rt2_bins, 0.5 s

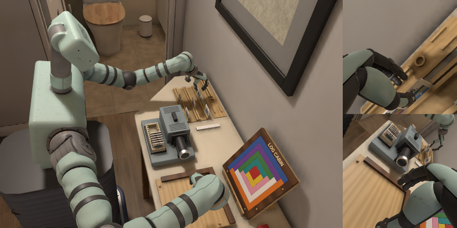R 442 -350 172, 0 0 -100, 18 98 0, 68, tips 13 -1 104, 18 80 105, 4 79 105. L 690 268 70, 0 0 -100, -100 1 0, 22, tips 12 -22 104, 18 -56 105, 4 -57 106. Base. Camera 206 -782 1013, 22 67 -71, 96 -26 5

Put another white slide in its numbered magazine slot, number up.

0 128 128 128 128 128 128 38 128 128 128 128 128 128 128 128 128 128 128 117 128 128 128 243 128 123 128 128 134 128 128 135 128 128 128 128
